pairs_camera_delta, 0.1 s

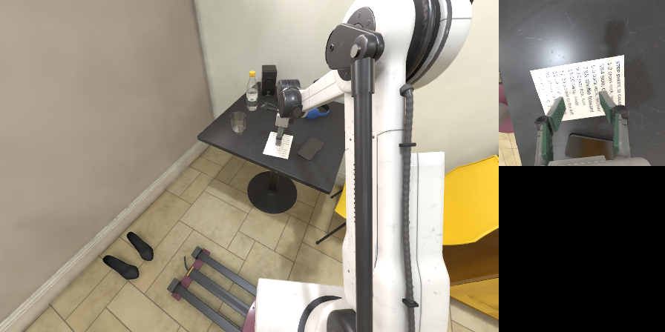R 148 -133 904, 0 64 77, 29 -73 61, 60. Base. Head 5 50. Camera 1385, 0 -64 -77

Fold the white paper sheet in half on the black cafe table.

position x=+0 y=+4 z=+4 grip=-1 | base forward=+0 left=+0 turn_left=+0.0
